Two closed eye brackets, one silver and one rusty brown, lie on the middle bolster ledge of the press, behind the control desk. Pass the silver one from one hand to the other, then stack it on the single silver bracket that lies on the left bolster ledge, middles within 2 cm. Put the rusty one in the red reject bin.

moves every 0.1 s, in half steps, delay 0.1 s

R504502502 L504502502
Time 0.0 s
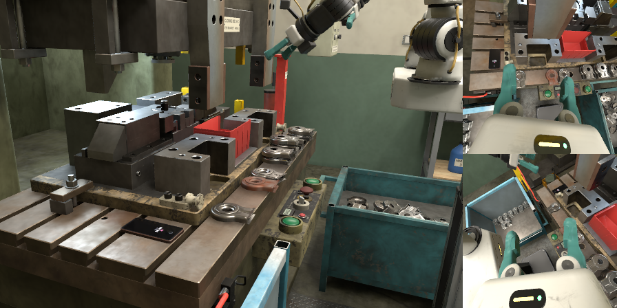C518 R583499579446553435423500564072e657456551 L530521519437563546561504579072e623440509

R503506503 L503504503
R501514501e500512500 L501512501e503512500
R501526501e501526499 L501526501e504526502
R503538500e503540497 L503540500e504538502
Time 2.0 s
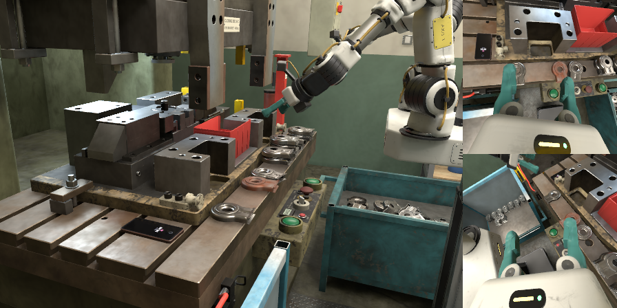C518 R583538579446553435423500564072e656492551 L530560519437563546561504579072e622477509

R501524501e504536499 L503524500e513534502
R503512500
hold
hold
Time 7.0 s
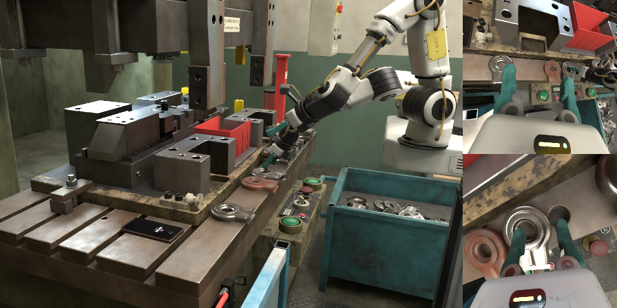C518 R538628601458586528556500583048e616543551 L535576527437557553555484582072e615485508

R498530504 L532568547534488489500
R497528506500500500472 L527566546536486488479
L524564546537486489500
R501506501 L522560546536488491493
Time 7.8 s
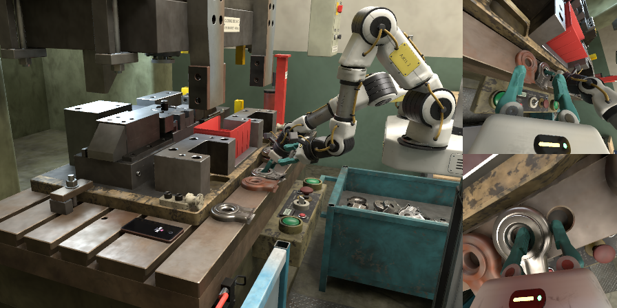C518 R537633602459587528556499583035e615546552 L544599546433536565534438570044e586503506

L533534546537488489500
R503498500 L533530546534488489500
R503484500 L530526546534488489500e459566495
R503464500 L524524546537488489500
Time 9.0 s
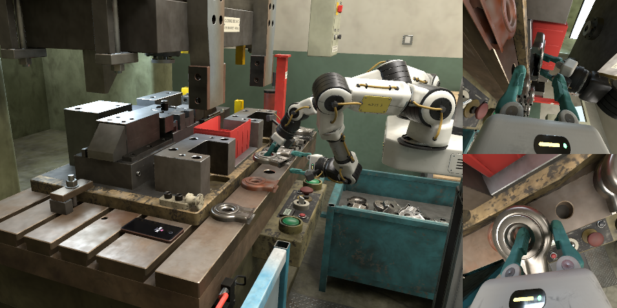C518 R538613594458586528554499584034e622536546 L555612571420505560504401513044e567543508

L508506523520492495500
L508504514513496496500
L505504509
R503498500497500500500 L504502504503500500500
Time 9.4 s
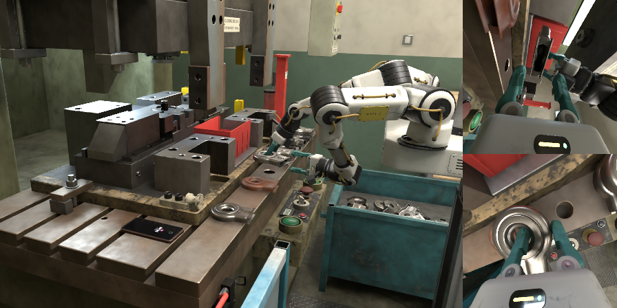C518 R538613594458586528554499584034e623536545 L556613575418500557500400501044e567552508

hold
hold
R503498500499500501500 L503502500
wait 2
L504502502
hold
L504502502
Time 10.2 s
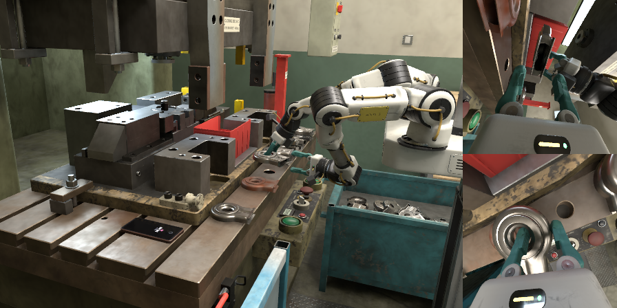C518 R538613594458587528554500584034e623536546 L556613576418500557500400500044e567552509

L504502502
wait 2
L491504508501502504500
L477506516503504506500
L471504522501504504500
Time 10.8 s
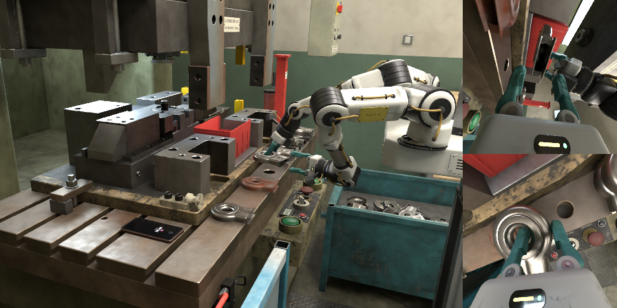C518 R538613594458587528554500584034e623536546 L555613577418498558502400499044e567553509

L471500522
L474500522
L477500519
L487500512
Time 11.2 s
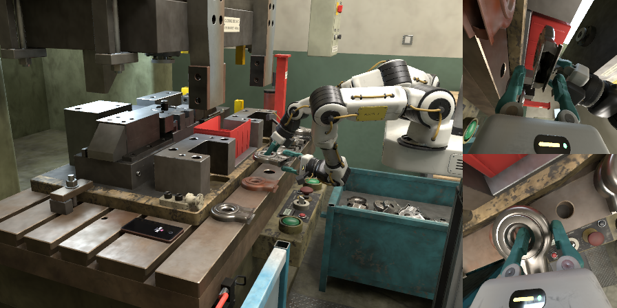C518 R538613594458587527554500584034e623536546 L548614581419497558503400499044e567552512

hold
hold
L504500502500500500468
hold
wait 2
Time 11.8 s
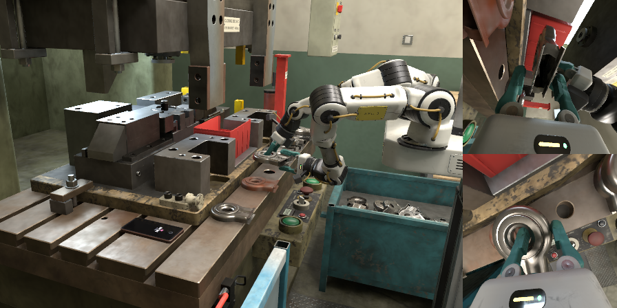C518 R538613594458587528554500584034e623536546 L547613582419497559503400499044e567552512

hold
hold
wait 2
R503502500500500500512
hold
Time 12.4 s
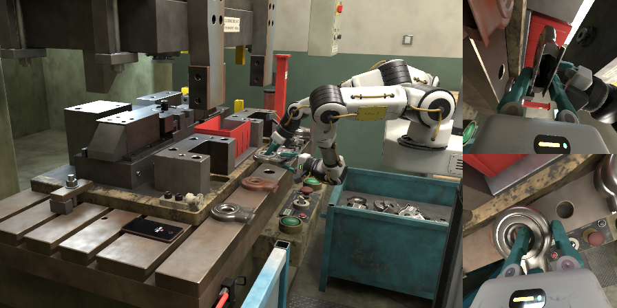C518 R538613594458587528554500584034e623536546 L547613582419497559503400499023e567552512

L503500500
hold
hold
hold
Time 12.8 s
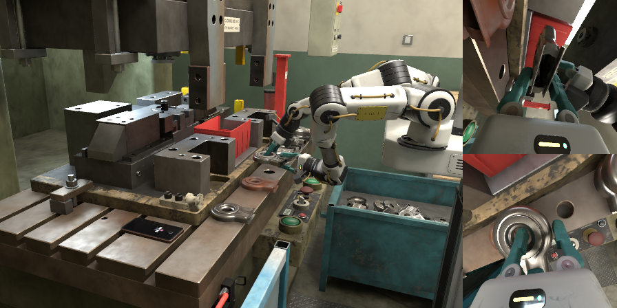C518 R538613594458587528554499584046e623536546 L547614582419498559502400499023e567552512

R506490500
R510472496
R511458495500494503500
R511456497501486507500
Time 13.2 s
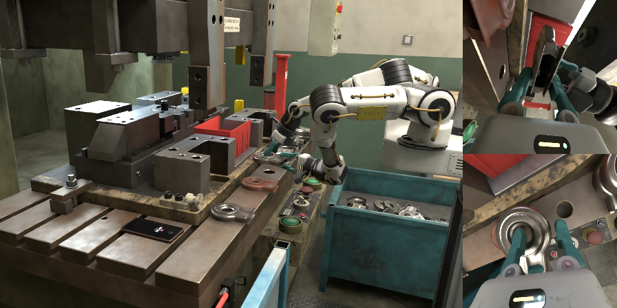C518 R538610593458587527554500584046e624535545 L547614582419498559502400499023e567552512

R506466500504478513500 L499498496500496503500
R500486503507470516500e504458516 L492498486500490503500
R497498506507468516500e498480510 L482500470501482501500e500506480
R496502507507472513500e492474521 L473500457501474501500e502510473
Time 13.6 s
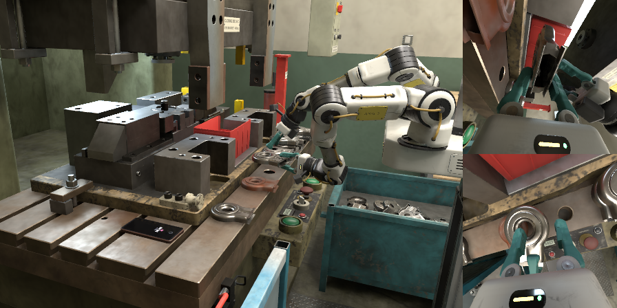C518 R539604593448583523542501591046e627526546 L546614581417498556502400499023e567552511

R497502506505478511500e493480518 L466498447500466500500
R500500503505484509500 L463498441500464500500
R503500503503488506500 L463498438500462500500
L463498438501462501500
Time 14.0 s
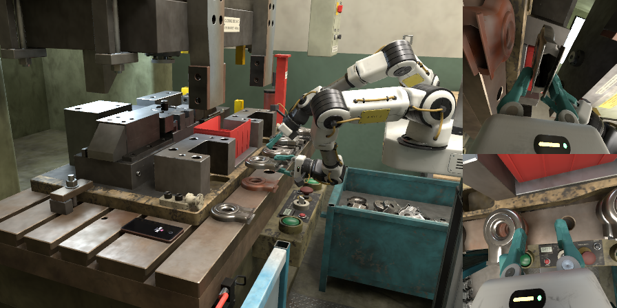C518 R538604594438577516525500597046e626523548 L538614568406499534501400500023e567554505

L463498438500462500500e503508472
L462498437500462500500e505512470
L463498436500462500500
L465498437500462500500
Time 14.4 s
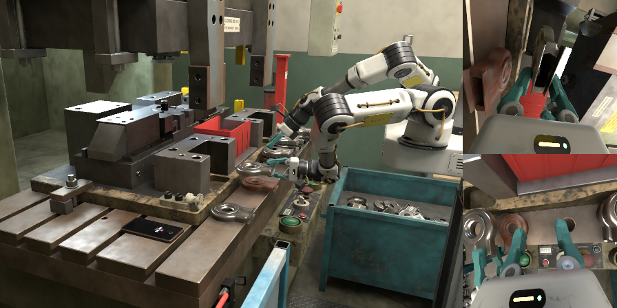C518 R538604594437577515524500597046e626524548 L531614557401501511499400500023e568556500

L463496438499462501500
L463496438499462501500e505508482
L466498441500464500500e506514480
L473498449500468500500
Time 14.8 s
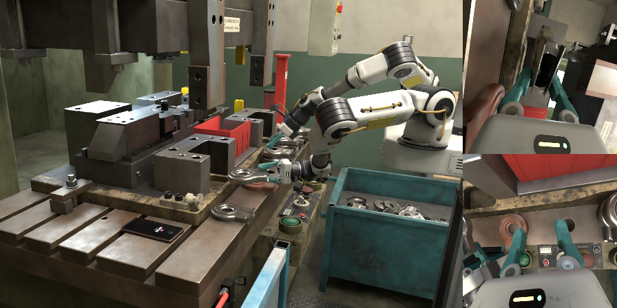C518 R538604594437577515524500597046e626524548 L524613544401502483498400499023e569558496

L481498460499476501500
L488498473499484501500
L493498487499490501500
L497498494
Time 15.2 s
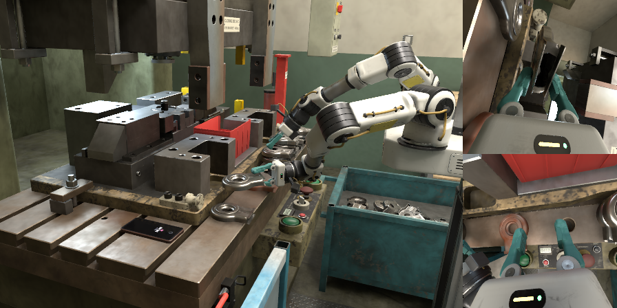C518 R538604594438577515524500597046e626524548 L518613535406503465497400499023e570560494

hold
hold
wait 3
L503496503
R504502502 L503494503
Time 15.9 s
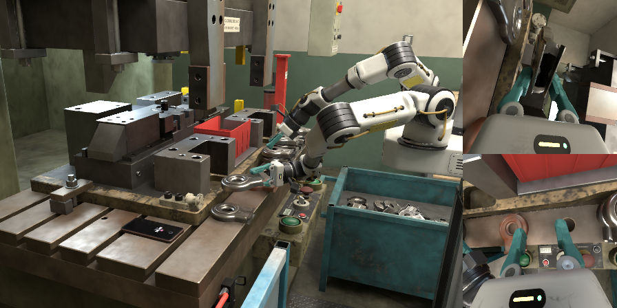C518 R538604594438577515524500597046e626524548 L518613534407503464497400499023e570560494

hold
hold
hold
L495504489500494503500
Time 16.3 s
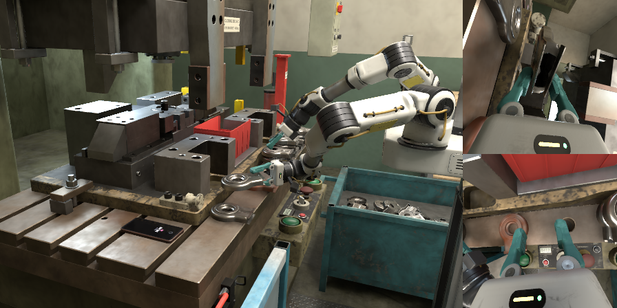C518 R538604594438577515524500597046e626524548 L518613534407503464497400499023e570560494

L486510474500486503500
L478514460499480501500
L473516454499478501500e504518496
L478520460499480501500e504522499
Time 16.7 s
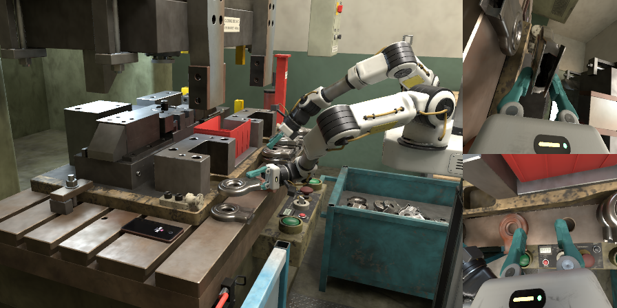C518 R538604594438577515524500597046e626524548 L513616527412503453498400498023e570563494

L485524470499486501500e503522506
L492528483499492501500e503520509
L496528493e503520509
L501528499
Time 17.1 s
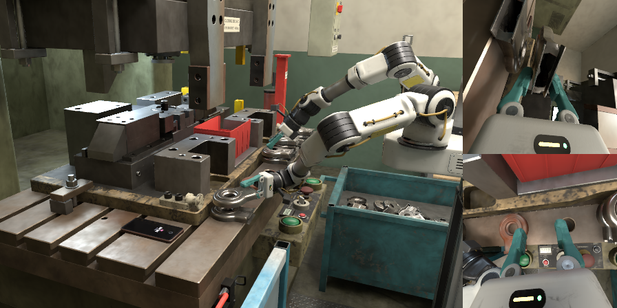C518 R538604594438577515524500597046e626524548 L511621523416503446498400498023e571566494

L503526500499500501521
L504516502
hold
R503502503
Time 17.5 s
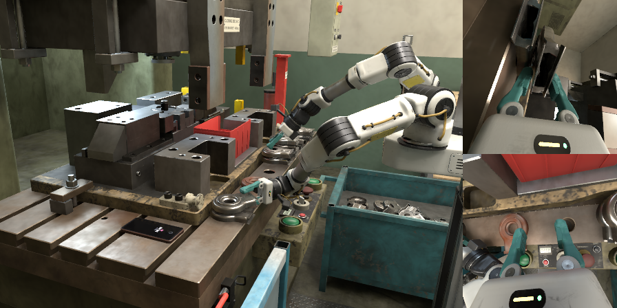C518 R538604594437577515524500597046e626524548 L511625522416502446499400499023e572570496

hold
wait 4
L501502501
L500502500
hold
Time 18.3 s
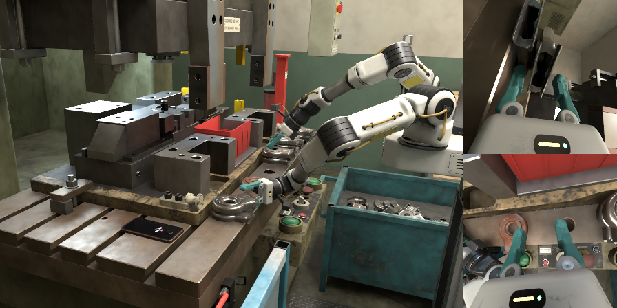C518 R538604594437577515524500597046e626524548 L510625522416502446498400499044e572570496

L503502500
hold
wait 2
R496510484 L517498512500506500500
R488522464 L533496523499514501500
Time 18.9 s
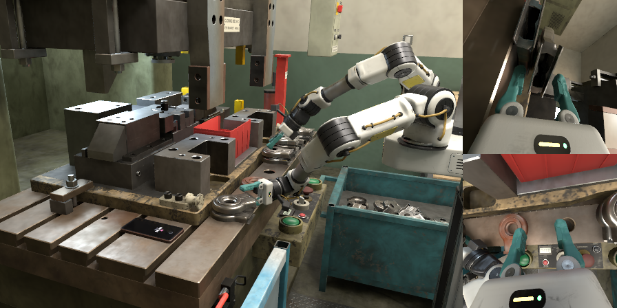C518 R538604594437577515524500597046e626524548 L510625522416502446498400499044e572570496

R480534444 L545490524499520501500
R475540433 L546482519500526500500
R473542429 L539470506500530497500e501454460
R476540434 L530464494500534494500
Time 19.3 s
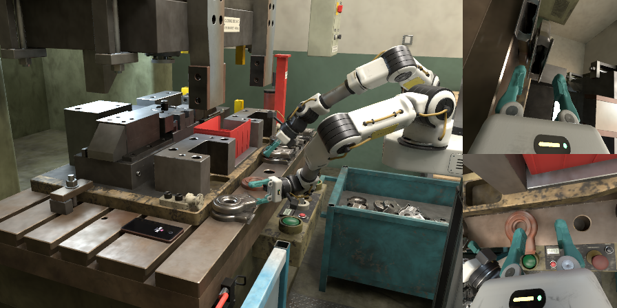C518 R534610584438577515524500597046e625527547 L518623527409502458498400499044e571566494

R483530447 L516468488500534489500
R488520464 L503476486499532484500
R495510483 L496478487498532480500
L496480487499532479500
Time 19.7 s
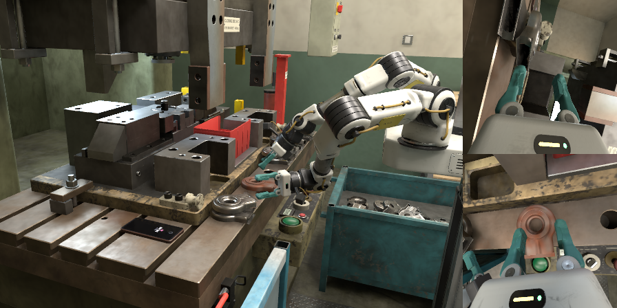C518 R529616572438577515524500597046e623532547 L521617524402511482488401501044e573549482

R504502502 L496480487499532479500e531418460
L499480487499532479500
L499480487499532479500
L497480486499530479500
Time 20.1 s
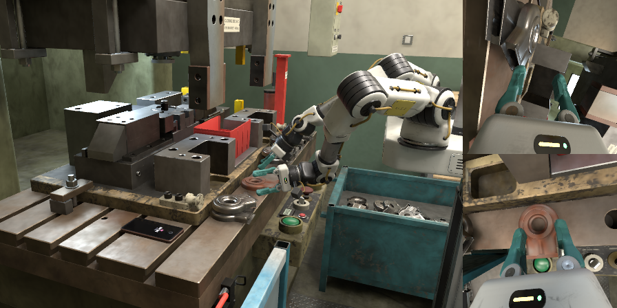C518 R529617572438577515524500597046e623532547 L520612522404526504474404505044e580533476

L497480486499530479500
L499482487499530479500
L500484489498528480500e543448484
L500486489499524484500
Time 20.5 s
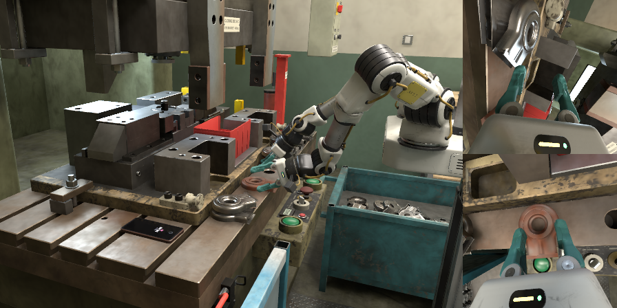C518 R529617572438577515524500597046e623532547 L520609519410538521463408511044e586522474

L500488492500518489500
L500494494499512493500
L501496499
hold
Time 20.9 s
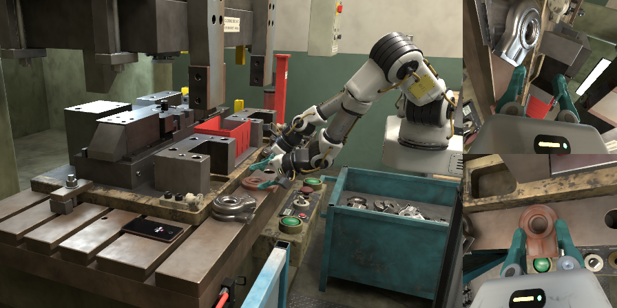C518 R529617572438577515524500597046e623532547 L519607517417546532457411517044e592517471

hold
hold
R500518514500504497500
R497536525499506493500
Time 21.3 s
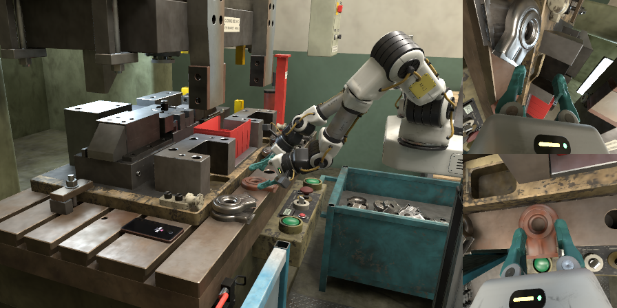C518 R529617572438577515524500597046e623532547 L519606517418546532457411518044e592517471

R492546530497506491500
R492546527497504491500
R494542520497502494500
R494536511
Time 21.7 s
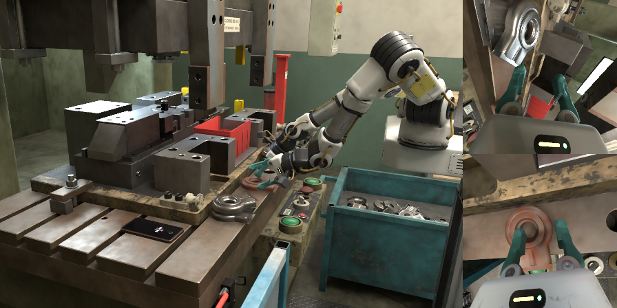C518 R527627578443581517528500596046e618541550 L519606517418547532457411518044e592517471

R494532506
R494528503
R497518503
hold
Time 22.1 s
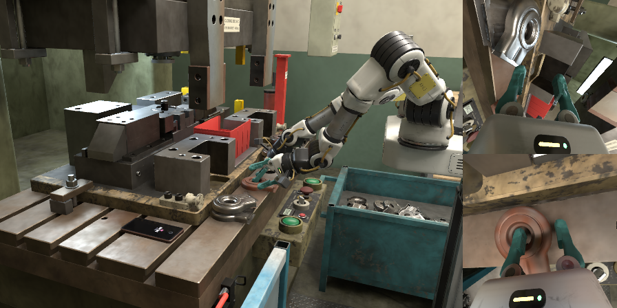C518 R525632578444581517528500596046e616545551 L519606517418546532457411518044e592517471

R503502500
R503500500500500500474
hold
hold
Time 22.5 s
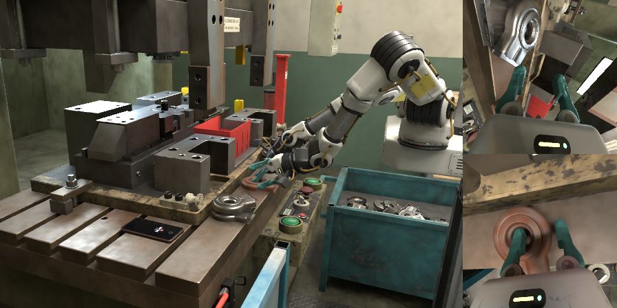C518 R525632578444581516528500596046e616545551 L519606517418546532457411518044e592517471

hold
hold
hold
hold
